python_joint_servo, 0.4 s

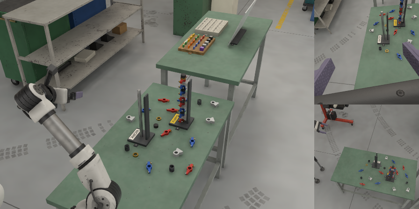R joints 56 121 -31 96 -92 97 44, 672 42 698, 85 16 -50, 18 -98 0, 110. Torso joints 573. Base. Camera -146 -629 1354, 76 30 -58, 35 -93 -2
arm.servo_j([0.974, 2.113, -0.537, 1.674, -1.600, 1.688, 0.766])
arm.gripper.move(0.110)
torso.move(0.573)
base.move(0.000, 0.000, 0.000)

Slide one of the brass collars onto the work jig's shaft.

base.move(0.002, 0.048, -0.063)
